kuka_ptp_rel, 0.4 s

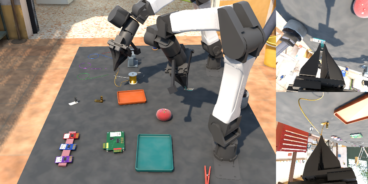R joints 28 19 95 27 71 -39, 473 -48 898, 38 56 -73, -92 35 -20, 0. L joints 42 -4 111 72 55 -62, 192 93 919, -37 -44 -82, 92 -31 -25, 7. Camera 203 1025 1455, 14 -84 -52, -99 -15 -3

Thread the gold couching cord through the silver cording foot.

R: PTP_REL {A1 6.14, A2 -15.26, A3 15.87, A4 -2.45, A5 -2.15, A6 -8.89}
L: PTP_REL {A1 -10.08, A2 12.53, A3 -12.34, A4 5.34, A5 0.02, A6 3.23}
L: GRIP(2.5)
